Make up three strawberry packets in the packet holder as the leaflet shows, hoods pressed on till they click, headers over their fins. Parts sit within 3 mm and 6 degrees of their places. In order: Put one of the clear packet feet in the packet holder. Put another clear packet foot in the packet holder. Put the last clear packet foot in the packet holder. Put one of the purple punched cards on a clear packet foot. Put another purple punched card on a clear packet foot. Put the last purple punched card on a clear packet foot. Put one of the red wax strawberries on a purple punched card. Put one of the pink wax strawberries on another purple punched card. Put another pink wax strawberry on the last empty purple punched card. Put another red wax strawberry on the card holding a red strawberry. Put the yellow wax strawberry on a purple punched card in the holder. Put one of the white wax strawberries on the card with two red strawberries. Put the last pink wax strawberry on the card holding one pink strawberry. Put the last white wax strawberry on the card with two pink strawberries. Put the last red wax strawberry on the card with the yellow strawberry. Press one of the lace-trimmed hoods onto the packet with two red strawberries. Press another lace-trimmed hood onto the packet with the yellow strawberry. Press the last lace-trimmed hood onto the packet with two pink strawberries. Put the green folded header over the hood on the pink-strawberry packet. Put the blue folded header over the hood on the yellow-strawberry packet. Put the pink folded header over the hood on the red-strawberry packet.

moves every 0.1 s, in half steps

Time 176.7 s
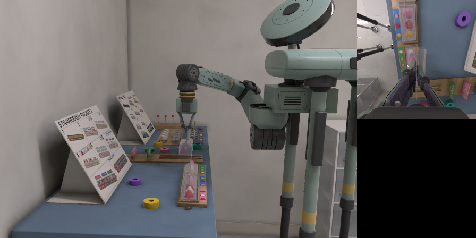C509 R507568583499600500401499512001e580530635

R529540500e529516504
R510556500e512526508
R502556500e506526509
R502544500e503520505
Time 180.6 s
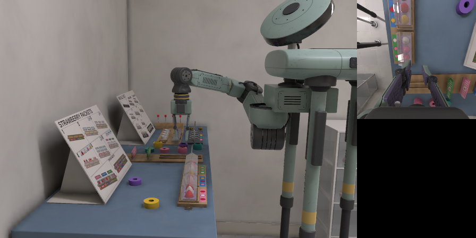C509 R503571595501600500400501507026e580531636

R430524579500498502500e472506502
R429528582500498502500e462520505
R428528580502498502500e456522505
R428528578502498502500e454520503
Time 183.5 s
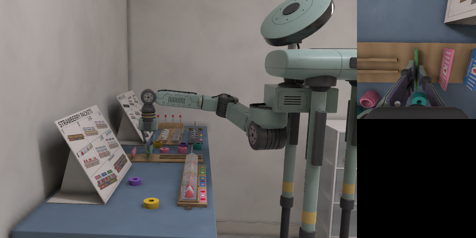C509 R466596635500600500400500503007e555546636

hold
hold
hold
hold
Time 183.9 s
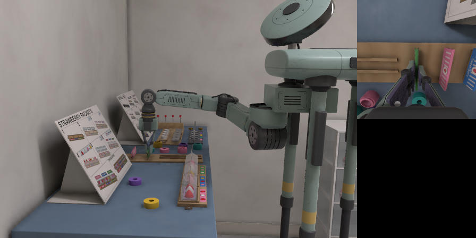C509 R466596635500600500400500503006e555546636

R500488500
R500470500e499478496
R502442498e496464493
R505422495e496460491
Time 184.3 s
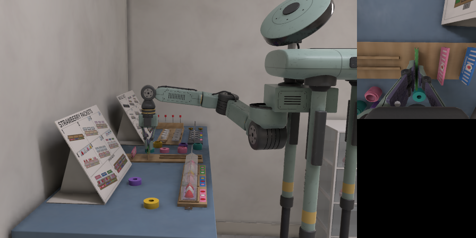C509 R466590635500600500400500503006e555542635

R517422482e513462493
R534434465500502500500e526464497
R553452447e541472502
R564470434498502498500e554482506
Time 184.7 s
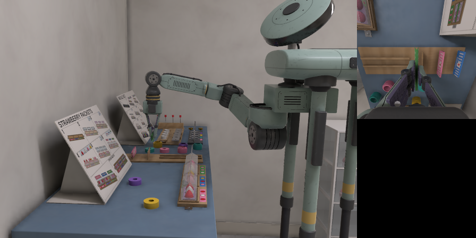C509 R473575628499600501400499504006e561534635

R569484429498502498500e556488505
R571492427498502498500e556494505
R571494427498502498500e551492502
R573494424498502498500e549492500
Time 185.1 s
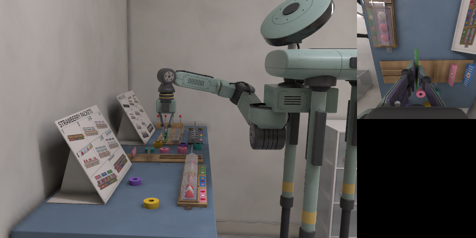C509 R488572612499600501400499505006e574532636

R573492424498502498500e546490497
R571492425498502498500e544488495
R569496429e538490495
R564498434498502498500e534492495
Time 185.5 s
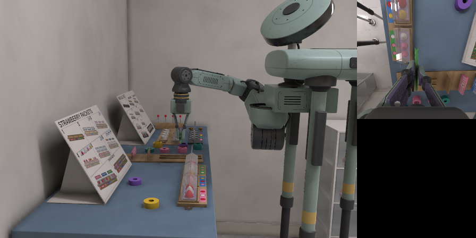C509 R504571596499600501400499507006e584529635

R552506445498502498500e526496497
R540514457
R524516475
R512516487
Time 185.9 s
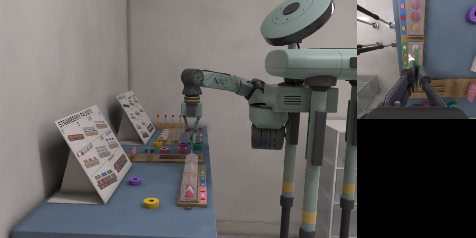C509 R513573587499600500400499508006e588529634

R503510495
hold
R500500500
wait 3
R500502500
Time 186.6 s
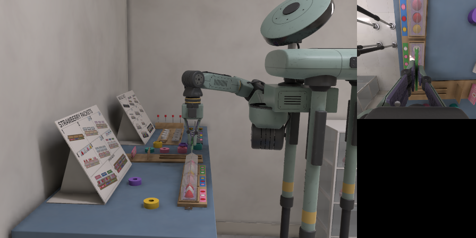C509 R513574586500600500400500508006e588530635

R500508500
R500510500
R498510500
R500512500
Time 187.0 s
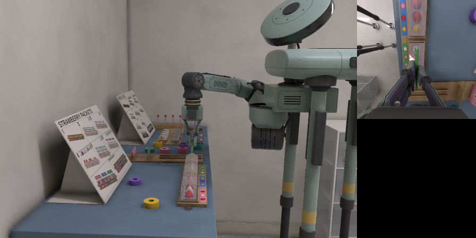C509 R513576586500600500400500508006e588531635

R500512500
R500510500
R500510500
R500512500
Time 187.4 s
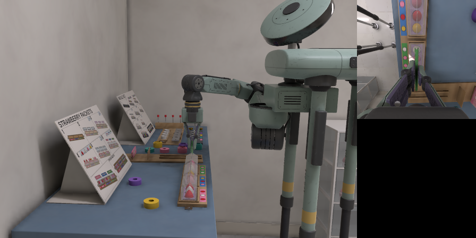C509 R513578586500600500400500507006e588532635

R500512500e502498498
R500512500
R500510500
R500510500
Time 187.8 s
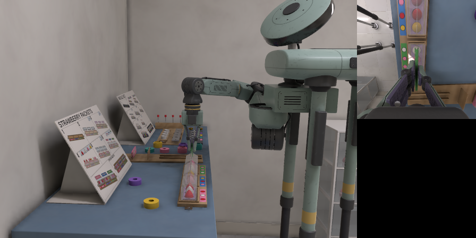C509 R513581586500600500400500507006e589533635

R500512500
R500510500
R500506500
R500502500500500500514
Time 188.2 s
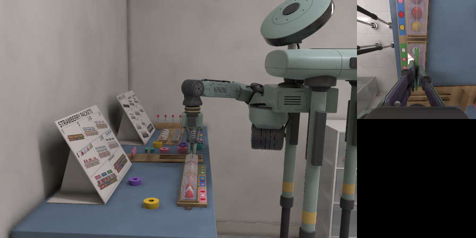C509 R513583586500600500400500507006e589534636

hold
hold
hold
hold
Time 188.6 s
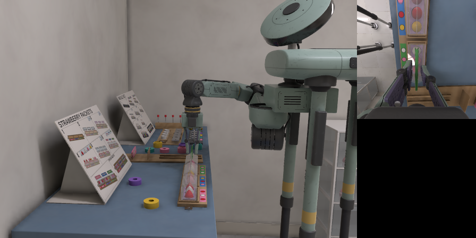C509 R513583586500600500400500508020e589534636

hold
hold
hold
R500486500
R500468500
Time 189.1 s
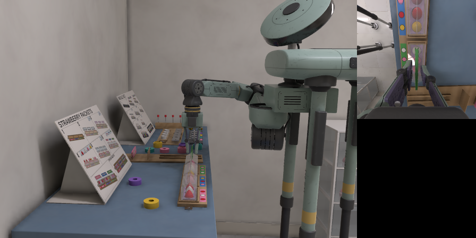C509 R513582586500600500400500508020e589533636

R498450502e498476492
R493440505500500500506e494472491
R471452518e478478494
R445472531e461486498
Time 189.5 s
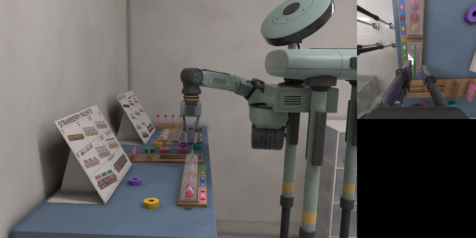C509 R511571588499600500400499507026e587529634

R425494545e447496500
R413506554500498500500e437504502
R407514557e435508503
R407520555502498502500e435512501
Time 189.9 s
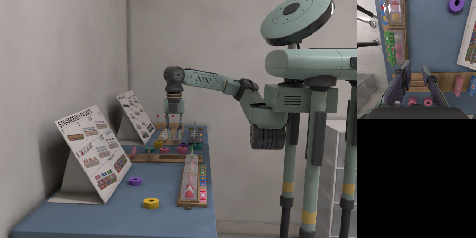C509 R493571599501600499400501507026e574529635

R407522555502498502500e432514497
R411522554e434514495
R411520556500498502500e433516493
R409520557e430516487
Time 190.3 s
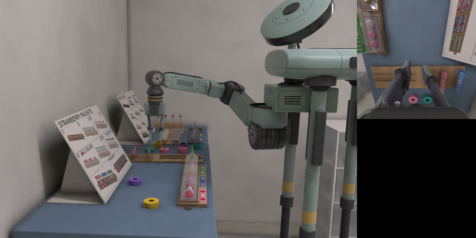C509 R473575611501600499400501505026e558532633

R407522555e429518483
R407522555503498504500e424516478
R407522557e421516473
R409522557502498502500e418518465
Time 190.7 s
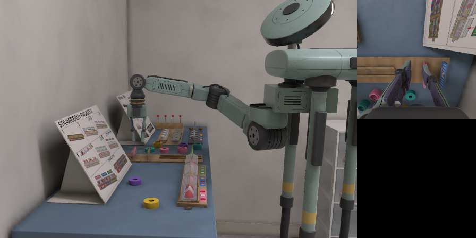C509 R453579623501600499400501504026e541536628

R411524554e416520458
R418526549e417520451
R432528540503498504500e430518455
R447528533
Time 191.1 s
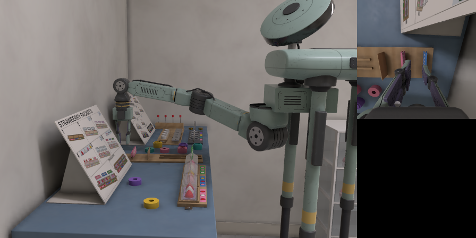C509 R436585633501600498400501503026e523540618

R469524520
R484522511
hold
hold
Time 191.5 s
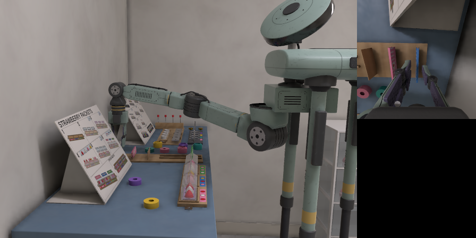C509 R431589636500600499400500502026e518542614

R500500500502500500500
hold
hold
R498510502500502500500
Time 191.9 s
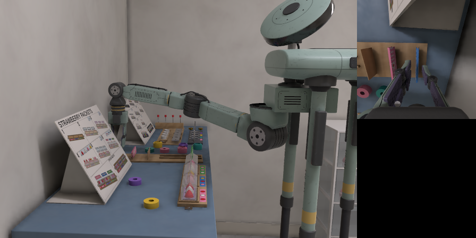C509 R431589636500600500400500502026e518542614

R497520505
R496530503500502500500
R498532500
R500524500
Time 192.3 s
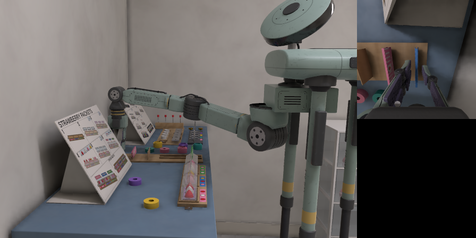C509 R431594636500600500400500504026e517545614

R500514500
R500506500
hold
R502500500500500500474
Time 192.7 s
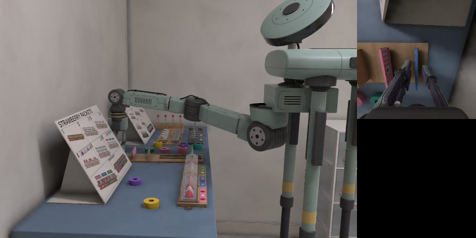C509 R431596637500600500400500504026e518546615

hold
R500500500
hold
hold
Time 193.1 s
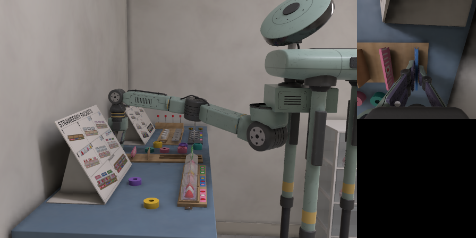C509 R431596637500600500400500504007e518546615

hold
hold
hold
hold
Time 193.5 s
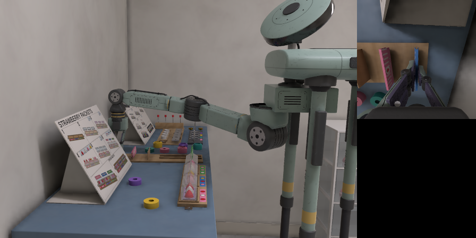C509 R431596636500600500400500504006e518546615

hold
R500486500
R500470500
R500446500
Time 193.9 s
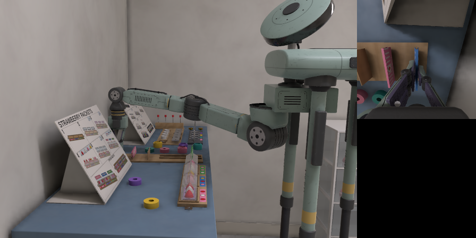C509 R431594637500600500400500504006e518545615

R502432498
R515434485e515460501
R532448467
R551462447
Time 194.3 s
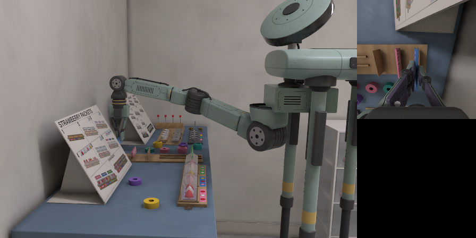C509 R434580633500600501400500504006e521537615

R566474432
R573484424498502498500e576482546
R573488424e568484535
R574492422e563486528
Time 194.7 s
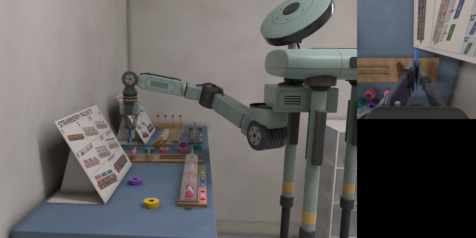C509 R447576620499600501400499505006e537533626

R576494422e558488523
R574494422498502498500e551490518
R574494420e544490514
R574494420e541488510
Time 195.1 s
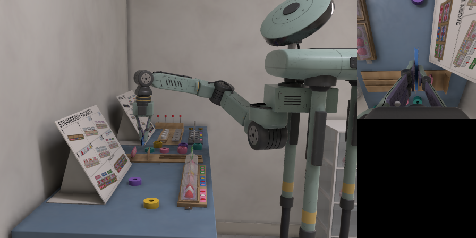C509 R465574601499600501400499506006e549530630

R574492422e536486507
R574492422e534486506
R574494422498502498500e531484502
R574494422e524484499
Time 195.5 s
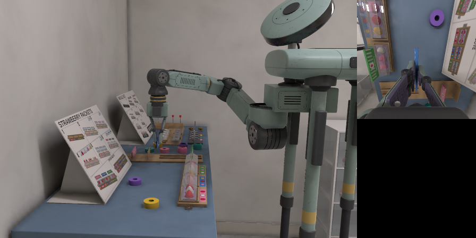C509 R481572584499600501400499506006e557527631

R574494422e520484498
R572494422e515482495
R572494422497502496500e511480494
R573496424e495498497
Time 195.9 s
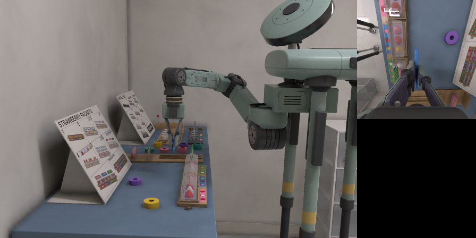C509 R497571567499600500400499507006e561522630

R568500429e482514502
R556508442e482510500
R544512453
R527514470
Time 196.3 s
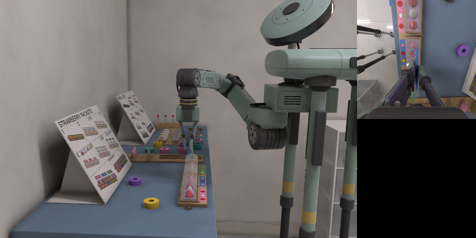C509 R508572556500600500400500507006e558523630

R513514485
R505510495500500500500
hold
hold
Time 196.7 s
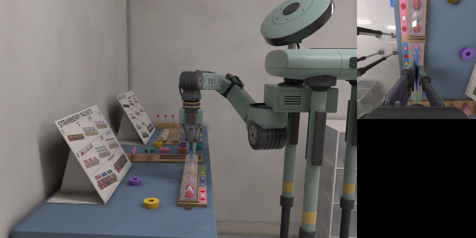C509 R511574553500600500400500507006e557523630

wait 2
R500502500
R500506498
R500510498
R500512500
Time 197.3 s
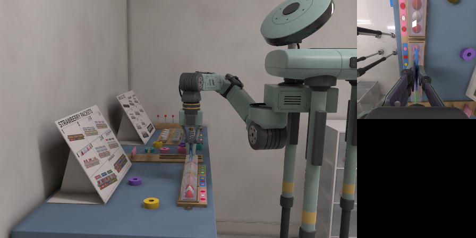C509 R511576553500600500400500507006e557524630

R500512500
R500512500
R500512500
R500510500
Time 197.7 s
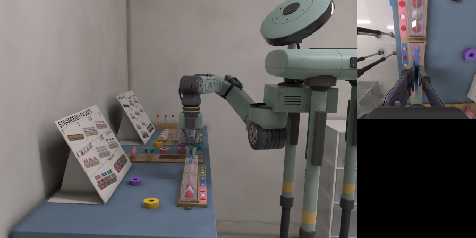C509 R511578553500600500400500507006e557525630

R500510500
R500512500
R500512500
R500512500e504498499
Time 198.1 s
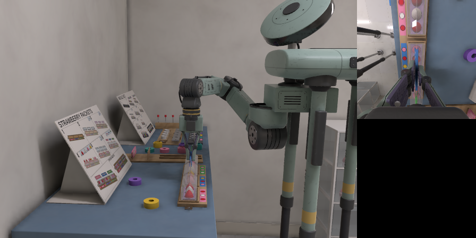C509 R511580553500600500400500507006e556526630

R502510500
R502510500
R500510500
R498508500
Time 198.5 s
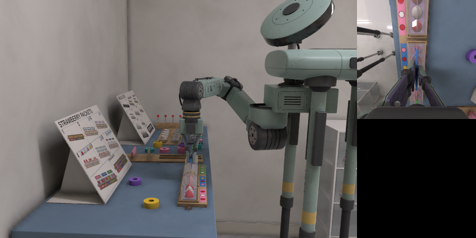C509 R511583553500600500400500507006e557526630

R500502500500500500514
R500500500
hold
hold
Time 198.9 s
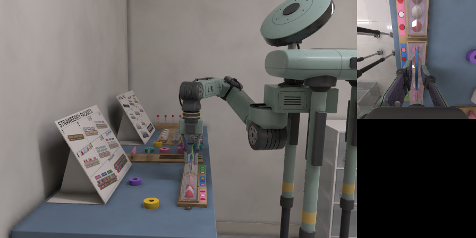C509 R511583553500600500400500507020e557526631

hold
hold
R500486500
R500470500
R498452500
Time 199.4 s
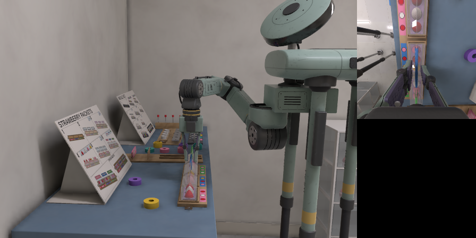C509 R511581553500600500400500507020e557526630

R495442507500500500506e509480494
R482452524
R466470545
R452490565
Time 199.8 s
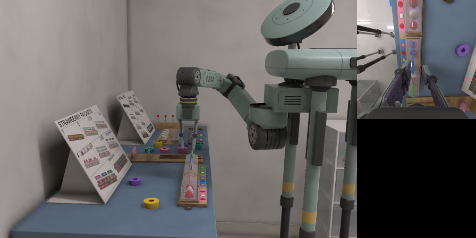C509 R507570558500600500400500507026e559524630

R442502579e511526514
R439512583500498500500e509526513
R438516586e504528511
R436520586e498528509
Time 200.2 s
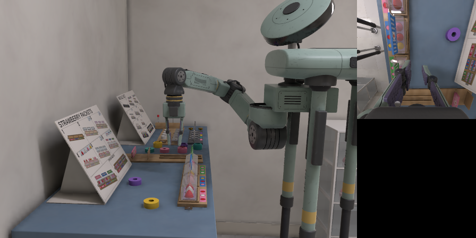C509 R494571575501600499400501506026e560531633

R437520584502498502500e493524505
R439518582e489522504
R439518582e486518503
R437518584502498502500e482516500
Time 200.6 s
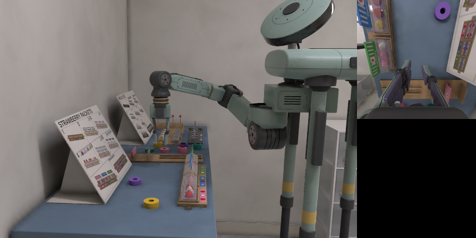C509 R482575591501600499400501506026e558536634

R437518584e477516498
R439518582e475514497
R437518584502498502500e468514494
R437520584e464512491
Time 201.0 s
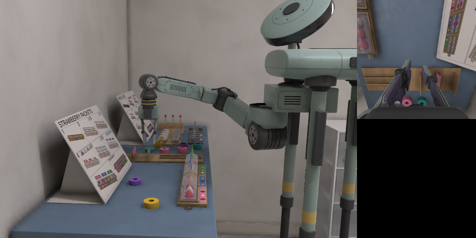C509 R468579609501600499400501504026e552539633

R437520584e459512488
R440520577503498504500e456510486
R443522573e456510484
R453526560e460510485
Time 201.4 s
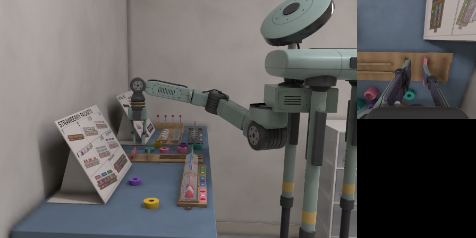C509 R454584629501600499400501503026e542542630

R466526544
R479522529
R488518513
hold
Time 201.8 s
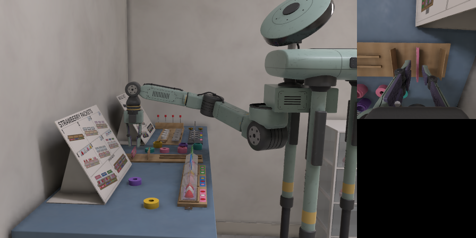C509 R449588636500600500400500503026e537544629

hold
R500500500500500500500
hold
hold
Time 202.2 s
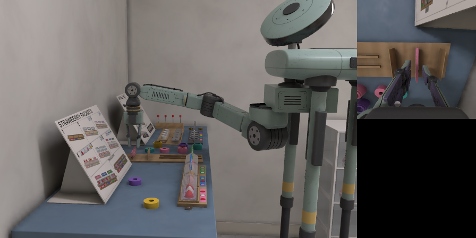C509 R449589636500600500400500503026e537545629

hold
R500510502
R498522502500498500500
R498530502
R498530500
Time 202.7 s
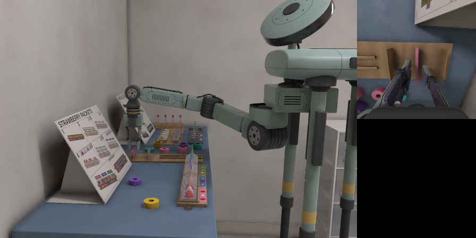C509 R448593636500600500400500502026e537547629

R500524500
R500516500
hold
hold
